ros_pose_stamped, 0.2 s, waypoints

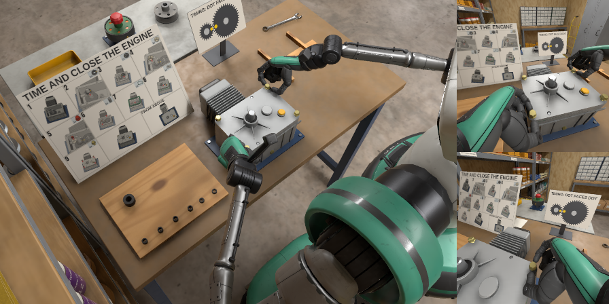R 514 -96 1003, -6 56 -82, 100 9 -1, 11, tips 18 29 106, 18 66 108, 6 43 74, -10 40 66, -21 39 59. L 388 87 1004, 4 -58 -82, -100 -7 1, 11, tips 17 -28 106, 17 -66 108, 6 -43 74, -10 -40 66, -22 -39 60. Base. Camera 5 471 1926, 39 -32 -87, -63 -78 0
right_pose: {position: {x: 0.5137, y: -0.0957, z: 1.0029}, orientation: {x: -0.644, y: -0.705, z: -0.195, w: 0.223}}
right_gripper: {position: 0.0110}
right_thumb: {thumb_x: 0.0179, thumb_y: 0.0286, thumb_z: 0.1064}
right_index: {index_x: 0.0177, index_y: 0.0658, index_z: 0.1076}
right_middle: {middle_x: 0.0060, middle_y: 0.0434, middle_z: 0.0741}
right_ring: {ring_x: -0.0098, ring_y: 0.0400, ring_z: 0.0657}
right_little: {little_x: -0.0212, little_y: 0.0390, little_z: 0.0594}
left_pose: {position: {x: 0.3877, y: 0.0867, z: 1.0038}, orientation: {x: 0.698, y: -0.648, z: 0.220, w: 0.208}}
left_gripper: {position: 0.0113}
left_thumb: {thumb_x: 0.0173, thumb_y: -0.0281, thumb_z: 0.1059}
left_index: {index_x: 0.0174, index_y: -0.0655, index_z: 0.1077}
left_middle: {middle_x: 0.0062, middle_y: -0.0432, middle_z: 0.0737}
left_ring: {ring_x: -0.0101, ring_y: -0.0405, ring_z: 0.0662}
left_little: {little_x: -0.0217, little_y: -0.0393, little_z: 0.0597}
base: {forward: 0.0000, left: 0.0000, turn_left: 0.000}

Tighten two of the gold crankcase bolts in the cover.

right_pose: {position: {x: 0.5151, y: -0.0974, z: 1.0046}, orientation: {x: -0.523, y: -0.798, z: -0.157, w: 0.255}}
right_gripper: {position: 0.0113}
right_thumb: {thumb_x: 0.0184, thumb_y: 0.0288, thumb_z: 0.1063}
right_index: {index_x: 0.0177, index_y: 0.0657, index_z: 0.1076}
right_middle: {middle_x: 0.0058, middle_y: 0.0436, middle_z: 0.0738}
right_ring: {ring_x: -0.0099, ring_y: 0.0400, ring_z: 0.0654}
right_little: {little_x: -0.0209, little_y: 0.0390, little_z: 0.0593}
left_pose: {position: {x: 0.3901, y: 0.0882, z: 1.0034}, orientation: {x: 0.798, y: -0.522, z: 0.252, w: 0.164}}
left_gripper: {position: 0.0117}
left_thumb: {thumb_x: 0.0177, thumb_y: -0.0282, thumb_z: 0.1060}
left_index: {index_x: 0.0170, index_y: -0.0661, index_z: 0.1075}
left_middle: {middle_x: 0.0062, middle_y: -0.0433, middle_z: 0.0739}
left_little: {little_x: -0.0215, little_y: -0.0393, little_z: 0.0598}
